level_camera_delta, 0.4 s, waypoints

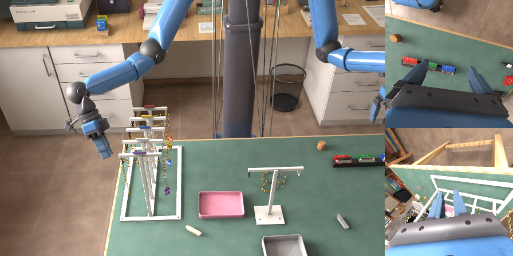R -322 913 927, 34 83 -44, 0 47 88, 23. L 672 901 1069, 0 100 0, 100 0 6, 94. Base. Camera 1055, -2 66 75, 100 3 0

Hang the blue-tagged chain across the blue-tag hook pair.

R503422465525516506540 L500500500 B500500500
